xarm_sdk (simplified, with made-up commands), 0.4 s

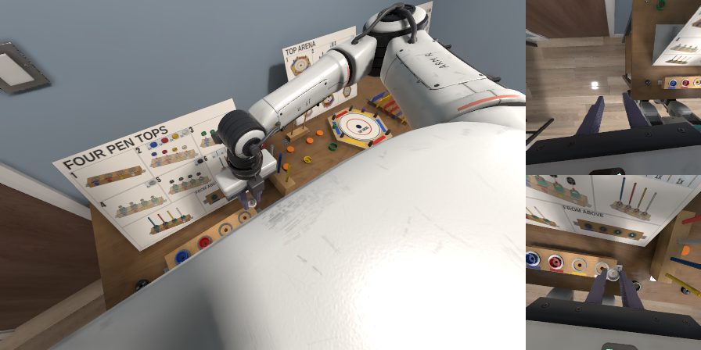R 325 -133 96, 0 -1 -100, 1 -100 1, 29. L 341 411 309, 0 0 -100, 11 -99 0, 44. Base. Head -34 57. Camera 128 -40 558, 45 -31 -83, -57 -82 0
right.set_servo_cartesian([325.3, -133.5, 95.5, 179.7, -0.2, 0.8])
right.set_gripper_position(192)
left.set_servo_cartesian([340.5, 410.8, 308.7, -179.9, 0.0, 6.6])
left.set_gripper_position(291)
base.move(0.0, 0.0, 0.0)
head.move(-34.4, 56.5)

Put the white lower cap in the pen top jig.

right.set_servo_cartesian([316.4, -102.3, 69.6, 180.1, -0.3, 4.1])
right.set_gripper_position(0)
left.set_servo_cartesian([340.5, 410.7, 308.8, -179.9, 0.0, 6.6])
head.move(-34.3, 56.5)
